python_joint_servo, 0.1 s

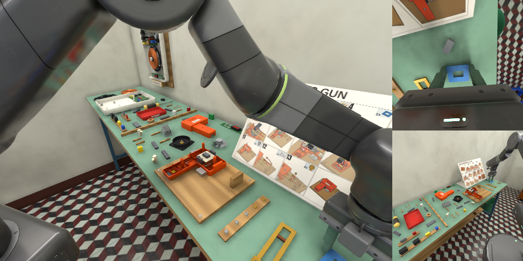R joints 63 70 49 0 61 -22, 306 -638 16, 0 0 -100, -66 -75 0, 52. Torso joints 487. Base. Camera 49 -453 402, 83 31 -47, 33 -94 -5
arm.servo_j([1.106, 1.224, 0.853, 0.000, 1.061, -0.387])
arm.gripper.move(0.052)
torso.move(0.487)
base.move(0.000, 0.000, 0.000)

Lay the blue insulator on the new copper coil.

arm.servo_j([1.107, 1.190, 0.854, 0.000, 1.095, -0.388])
arm.gripper.move(0.047)
